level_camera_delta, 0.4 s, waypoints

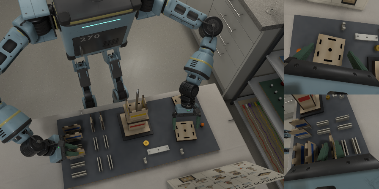R -233 1154 411, 66 73 19, 27 0 -96, 22. L 301 1184 562, 5 84 -54, -99 -1 -11, 110. Base. Camera 1250, 6 84 53, 100 -7 0

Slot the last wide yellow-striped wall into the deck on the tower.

R499504500500500500478 L500500500 B500500500
